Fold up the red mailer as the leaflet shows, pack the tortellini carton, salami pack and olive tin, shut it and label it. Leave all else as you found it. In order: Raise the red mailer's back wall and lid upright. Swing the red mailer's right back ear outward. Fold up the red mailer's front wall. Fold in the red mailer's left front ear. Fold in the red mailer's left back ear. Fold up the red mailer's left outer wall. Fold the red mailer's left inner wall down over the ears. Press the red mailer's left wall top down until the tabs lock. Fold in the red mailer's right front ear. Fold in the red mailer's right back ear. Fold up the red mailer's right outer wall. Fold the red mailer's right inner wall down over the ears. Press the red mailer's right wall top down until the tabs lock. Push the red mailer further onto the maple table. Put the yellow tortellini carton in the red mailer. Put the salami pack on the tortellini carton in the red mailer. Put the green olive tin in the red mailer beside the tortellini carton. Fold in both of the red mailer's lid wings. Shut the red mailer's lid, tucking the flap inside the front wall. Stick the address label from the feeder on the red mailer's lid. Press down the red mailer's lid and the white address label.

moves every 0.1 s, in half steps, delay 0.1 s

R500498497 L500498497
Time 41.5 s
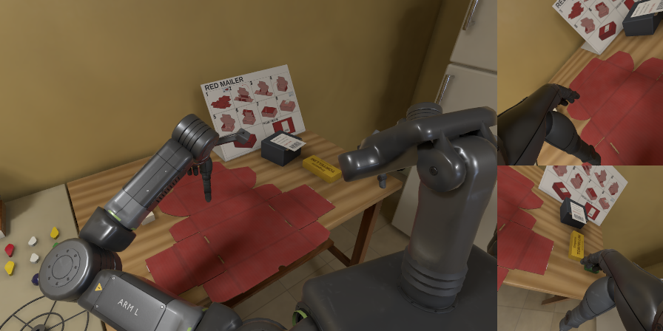C535 R582624418500600500471500596096t515488623i521606624m504606625r487607622l472604602e662606386 L470620405500600500530500404096t515512623i521394624m504394625r487393622l472396602e429607329

Lt500501499i500498499
Lt500508497i500491496m500495498r500498499
Lt499515492i500484491m500490494r500492495l499495497
Lt500520487i500479485m500482487r500485490l499489492
Lt501517487i500483488m500482486r500483488l498483485
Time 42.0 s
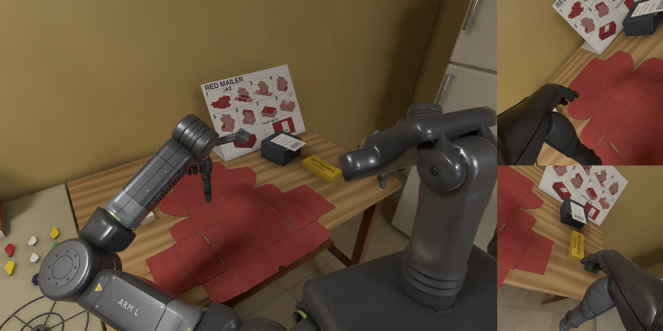C535 R582624418500600500471500596096t515488623i521606624m504606625r487607622l472604602e662606386 L470620405500600500530500404096t515523618i521385620m504387621r487388619l471393600e429607329

Lt499510491i500490490m500487490
Lt500504495i500495494m500493494r500492494
Lm500497498r500494495l500496495
Ll499496495
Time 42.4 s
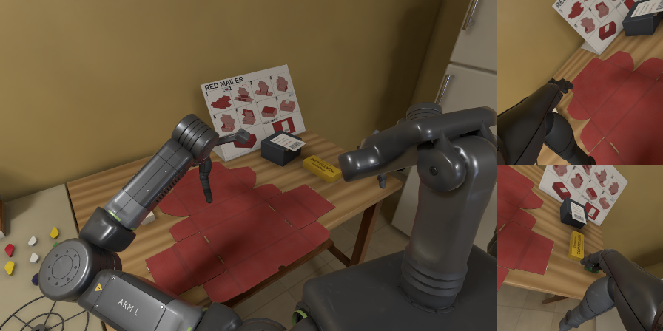C535 R582624418500600500471500596096t515488623i521606624m504606625r487607622l472604602e662605386 L470620405500600500530500404096t515536607i521371608m504370608r487372607l470379588e429607329

Rt500499499i500502499
Rt500492497i500509496m500505498r500503499
Rt498485492i500517490m500512493r500509495l499505497
Rt499480487i500522484m500520486r500516490l499511492
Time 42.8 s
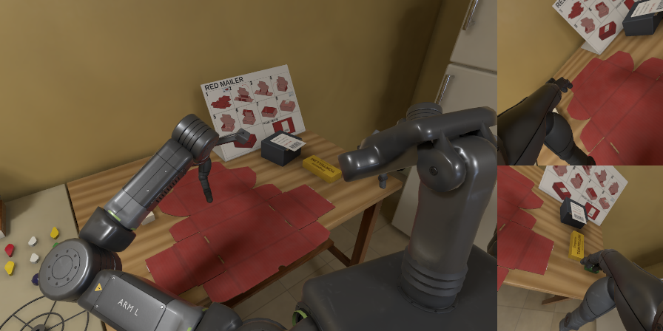C535 R582624418500600500471500596096t515484621i521609623m504609624r487608621l472605602e662605386 L470620405500600500530500404096t515536606i521370607m504369608r487369604l470377586e429607329

Rt501483487i500517487m500515489r500517488l498518484
Rt499490491i500510490m500510491r500511491l499513488
Rt501496495i500504495m500506495r500507493
Rr500505495l499504495
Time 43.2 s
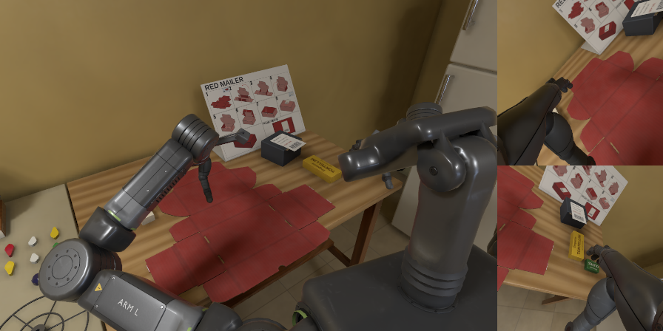C535 R582624418500600500471500596096t514464608i521629608m504627611r487626609l470622588e662605386 L470620405500600500530500404096t515536606i521370607m504369608r487369604l470377585e429607329

hold
R500506500m500501499e497512506 L500506500e504520510
R499522501e493538513 L499522501e504550521
R499540501499500499500r500501500e489564520 L500544503497500500500e505578531
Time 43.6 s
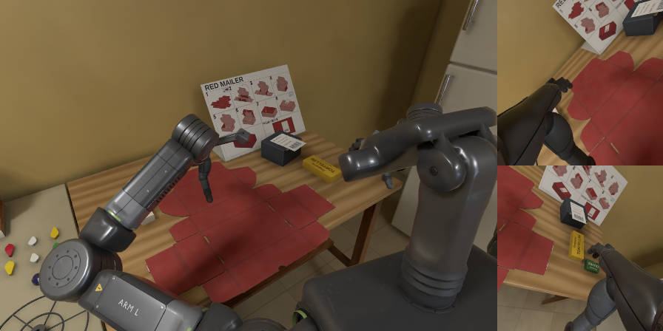C535 R582625418500600500471500596096t515464606i521629607m504630608r487630605l469624585e662609387 L470622405500600500530500404096t515536606i521370607m504369608r487369604l470377585e430612331

R499552501e491570520 L500554503e504586530
R500552500e494566517 L500552500e504584527
R501542496500500500500e494560517 L500540494e503574525
R501530496e493552518 L500530494e501564527
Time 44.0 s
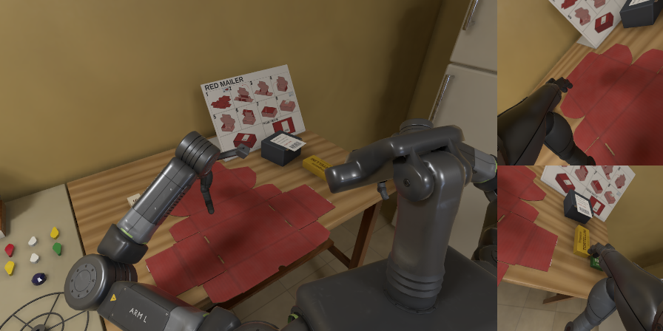C535 R582636419501600499471501596096t515464606i521629607m504631608r487631605l469624585e660623391 L470633406500600499530499405096t515536606i521370607m504369608r487369604l470377585e430630336

R501524496e489550523 L501524496e504560533
R500512494501500501500e486544525 L503512494e505552537
R500498494e490522515 L503498494503500500500e507528524
Re496504504 L501492496e504508510
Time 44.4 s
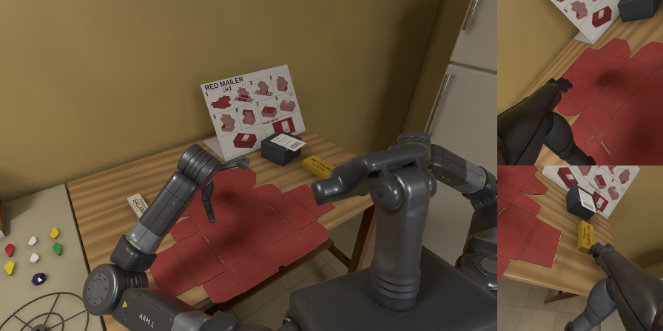C535 R582641419500600499471500596096t515464606i521629607m504631608r487631605l469624585e658632396 L470638405500600499530499404096t515536606i521370607m504369608r487369604l470377585e431640343

hold
hold
R500502500
B499499504
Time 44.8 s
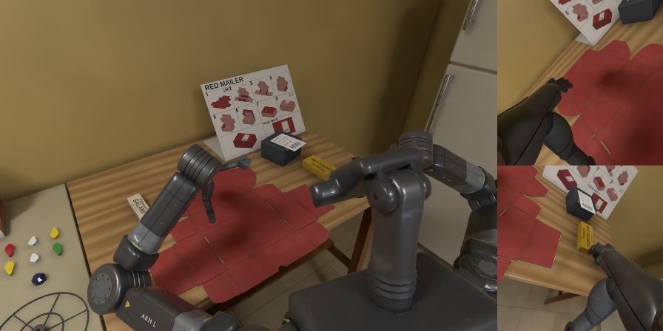C535 R582640418500600500471500596096t515464606i521629607m504631608r487631605l469624585e658631395 L470637405500600500530500404096t515536606i521370607m504370608r487369604l470377585e432640343

B494495516
B487490534
B482486550
B479483558
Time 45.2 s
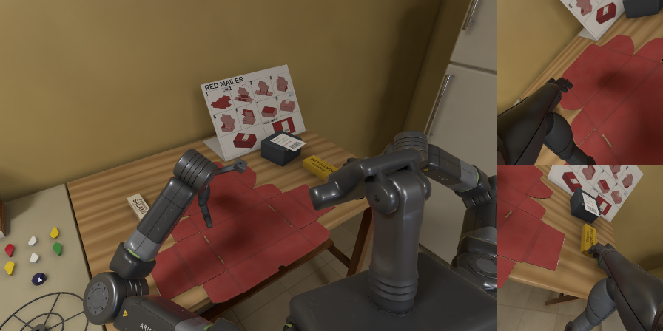C535 R577641417500600499464501593096t515464606i521629607m504631608r487631605l469624585e653631401 L466638396500600500536500407096t515536606i521370607m504370608r487369604l470377585e433640327

B479483558
B482485551
B487489537
B494495519
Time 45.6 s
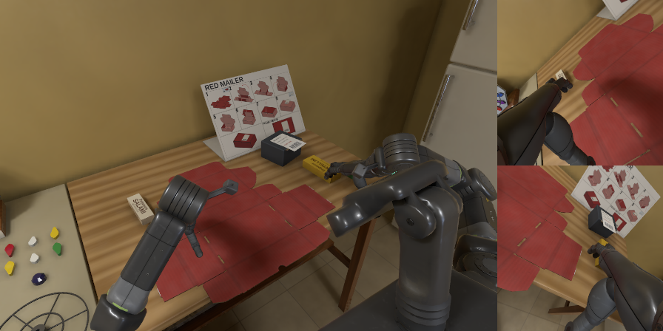C535 R567640412500600500449500586096t515464606i521629607m504631608r487631605l469624585e645631408 L460637373500600500551500414096t515536606i521370607m504370608r487369604l470377585e438640302

hold
hold
hold
hold
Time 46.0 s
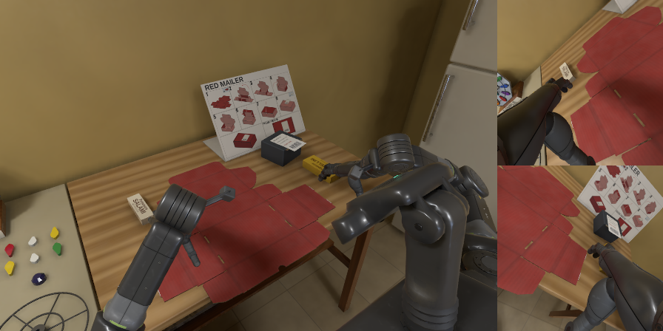C535 R565641412500600499448501585096t515464606i521629607m504631608r487631605l469624585e644631409 L459638371500600500553500415096t515536606i521370607m504370608r487369604l470377585e438640301

hold
hold
hold
hold
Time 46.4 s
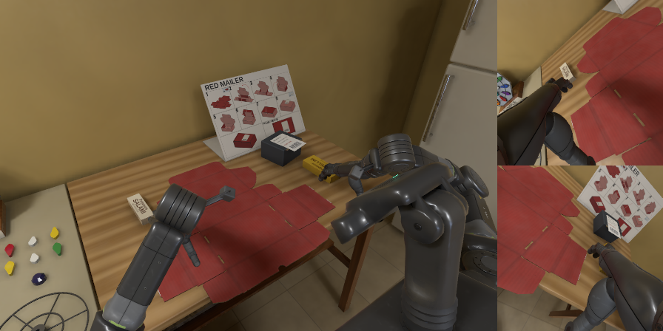C535 R565640412500600499448500585096t515464606i521629607m504631608r487631605l469624585e644631409 L460637371500600500553500415096t515536606i521370607m504370608r487369604l470377585e438640301

R500498497
R496500493496500501500
R489502489491500503500
R485506484486498506500e497496500
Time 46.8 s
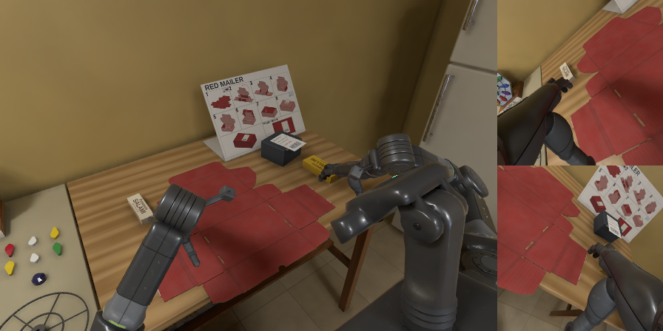C535 R564641411499600497448502585096t515464606i521629607m504631608r487631605l469624585e643632409 L460637371500600500553500415096t515536606i521370607m504370608r487369604l470377585e438640301

R478510477479498507500e499496501
R472510472473500510500e494496503
R465510464467502510500e491498506
R461510457460504511500e490496504
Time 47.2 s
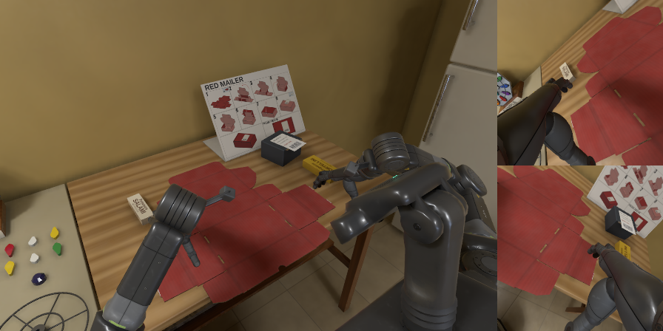C535 R559643406494598481447513584096t515464606i521629607m504631608r487631605l469624585e642631410 L460637371500600500553500415096t515536606i521370607m504370608r487369604l470377585e438640301

R458508452453506512500e487496504
R457504447446510511500e489496506
R452498443438514511500e486496506
R451488442433518509500e486494506 L501496499
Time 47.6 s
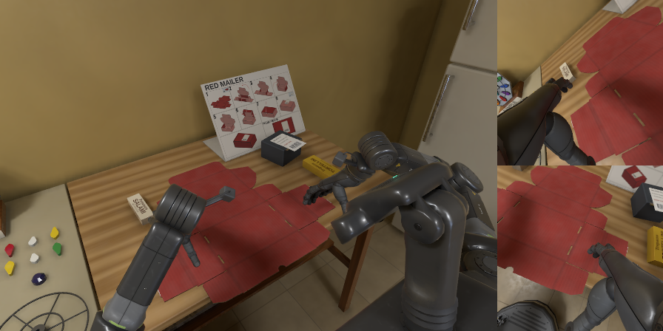C535 R549644394484583447450539577096t515464606i521629607m504631608r487631605l469624585e639629411 L460637371500600500553500415096t515536606i521370607m504370608r487369604l470377585e438640301

R447478443428522507500e484494507
R444470449422528504500e482492507
R439460459415534499500e482494507
R437452473411538495500e483490506
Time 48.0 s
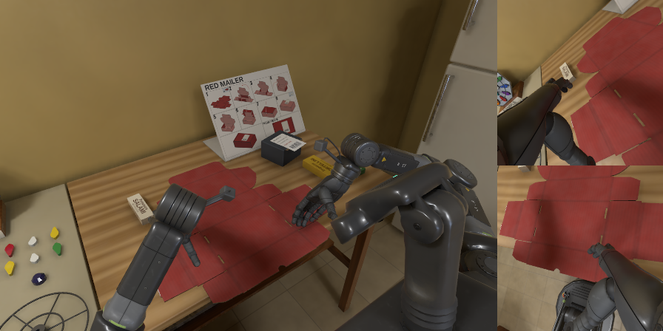C535 R536638381468543416460575553096t515464606i521629607m504631608r487631605l469624585e635628412 L460637371500600500553500415096t515536606i521370607m504370608r487369604l470377585e438640301

R432444491407544491500e480490506
R424434508402548492500e480488506
R419420524405548498500e480488506
R421402533415546508500e479486504
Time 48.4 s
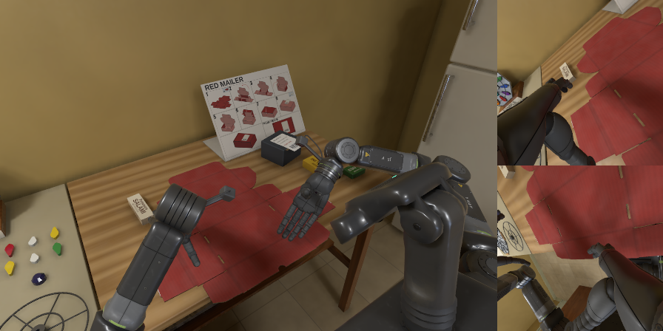C535 R522626380444492417473596509096t515464606i521629607m504631608r487631605l469624585e632626413 L460637371500600500553500415096t515536606i521370607m504370608r487369604l470377585e438640301

R426396542424546514500e479488504
R433402555428546515500e479488504
R442414569428546512500e479490504
R447426586424548508500e477488503
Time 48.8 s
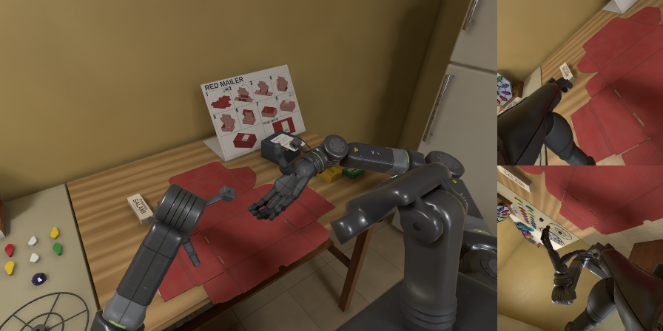C535 R503601394424445466459582460096t515464606i521629607m504631608r487631605l469624585e626622414 L460637371500600500553500415096t515536606i521370607m504370608r487369604l470377585e438640301

R458446594424548505500e477490503
R470458600419548504500e480490503
R485464599411544504500
R502464593397536506500
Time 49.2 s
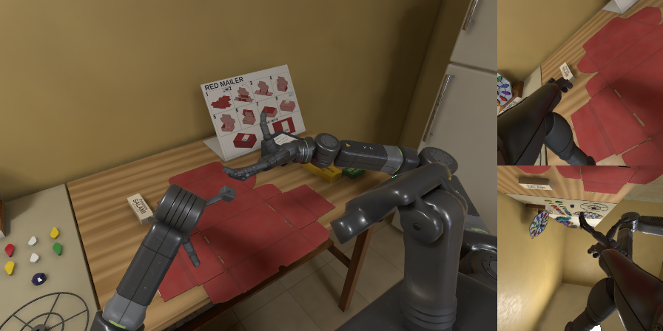C535 R494590418425441530438548438096t515464606i521629607m504631608r487631605l469624585e622619415 L459637371500600500553500415096t515536606i521370607m504370608r487369604l470377585e438640301

R514472579384530511500e487498501
R521486567380526512500e487502501
R522508548384522511500e487502501
R525522531387520508500e487502501
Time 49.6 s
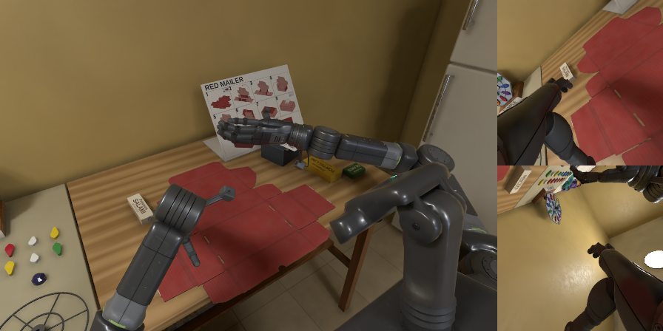C535 R497588437440486579422487438096t515464606i521629607m504631608r487631605l469624585e620618415 L460637371500600500553500415096t515536606i521370607m504370608r487369604l470377585e438640301

R524536516391520504500
R524544504398520499500
R525556500408520495500
R530566502418522488500
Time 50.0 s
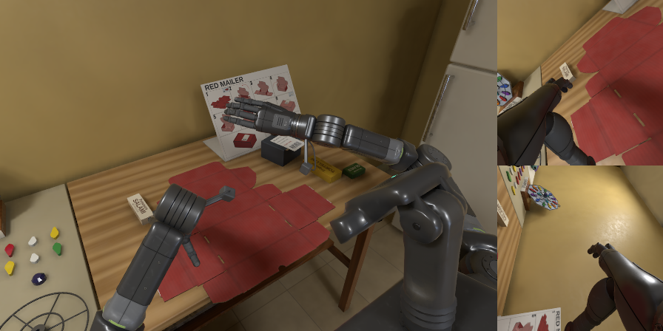C535 R502599440452548573416450478096t515464606i521629607m504631608r487631605l469624585e618618415 L460637371500600500553500415096t515536606i521370607m504370608r487369604l470377585e438640301

R533570502427522483500e496490499
R534562495434522481500e499486499
R534552486442520481500e499488499
R533548482448520481500e494494500
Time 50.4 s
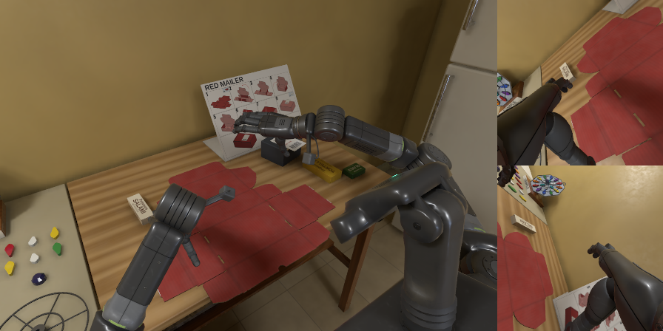C535 R510615438470585544411459518096t515464606i521629607m504631608r487631605l469624585e618616415 L460637371500600500553500415096t515536606i521370607m504370608r487369604l470377585e438640301

R530536482455516483500e496492499
R527530482460514486500
R524520482469512488500
R520516483476510490500
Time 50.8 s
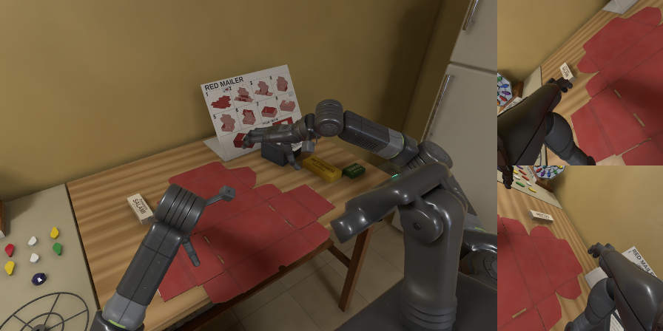C535 R516624433484597516410478539096t515464606i521629607m504631608r487631605l469624585e618615415 L460637371500600500553500415096t515536606i521370607m504370608r487369604l470377585e438640301

R513510487483506491500
R509504492489504494500
R506500494
hold
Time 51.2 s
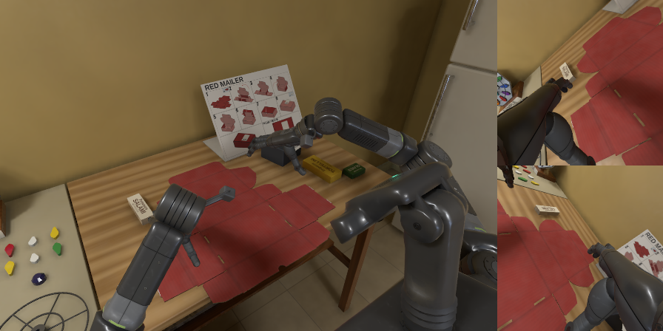C535 R519626431489599505411488545096t515464606i521629607m504631608r487631605l469624585e617615415 L460637371500600500553500415096t515536606i521370607m504370608r487369604l470377585e438640301

hold
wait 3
R503496497
hold
hold
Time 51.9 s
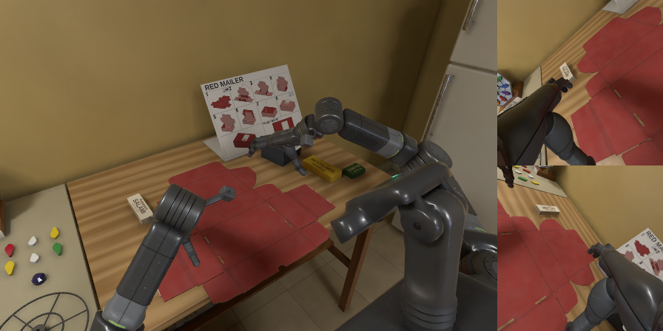C535 R519626431489599506411488545096t515464606i521629607m504631608r487631605l469624585e617615415 L460637371500600500553500415096t515536606i521370607m504370608r487369604l470377585e438640301

hold
R500508497t500502502r500496503l501499502 L501498499503516503500t500495505i500505505m500505505r500505505l502504505e492492477
R500520497t500506504i500497502m500498501 L501498496504532504500e485480453
R500528497t500502502i500498502m500498502r500497502 L501498493504538504500i500505504m500506504r500506505e485482448
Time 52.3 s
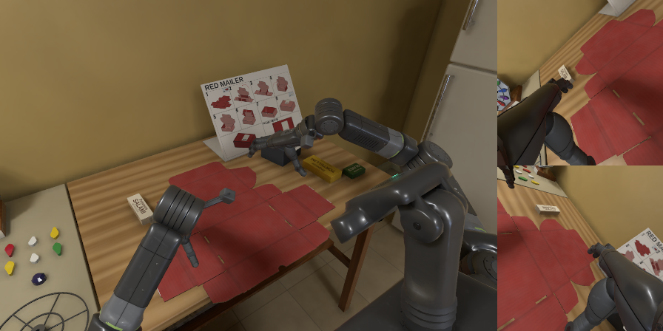C535 R519628430489599506411488545096t515466608i521629607m504630608r487628607l470623586e618616415 L460637371499600501543502410096t515533610i521374610m504373612r487373608l471380590e436638296

R500526497t500504503i500498502m500498501r500499501 L503498494504538504500t500497503i500504503m500504503r500504503
R500528497t500512508i500493504m500496502 L503500497504538504500
R501526499t499500500i500500501m500499500 L503500497504536504500t500499500m500501500
R501528499t500506504i500496503m500497502 L501500496506536503500t500493504i500505503m500504501
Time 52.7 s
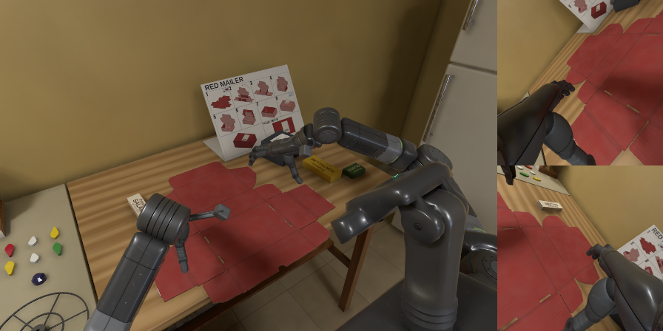C535 R519635430489599506411488545096t515474614i521624611m504627610r487627608l470622587e619619415 L460638370496600505516506401096t515530613i521378613m504377615r487377611l471382591e435638290

R501524496t500493496i500502499m500500501 L501498496506538503500t500499500i500501500m500501500
R500526497e506506500 L503500497504538504500t500495503i500503501m500502501
R500526497e506508500 L503500497506536506500t500490504i500505502m500503501
R501524499 L501502496504536504500t500489505i500506503
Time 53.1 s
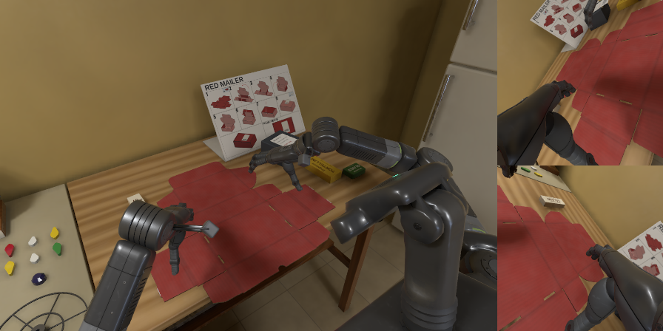C535 R519641430489599506411488545096t515468610i521626610m504627611r487627608l470622587e620621415 L460638370495599510488509401096t516524616i521382615m504380615r487377611l471382591e435641286

R501524499 L503502494504538504500t500505497i500496499m500497500
R501526499 L503504497504538504500m500496499
R501528499 L503508497504536504500
R501526499 L501514496504536504500t500504498
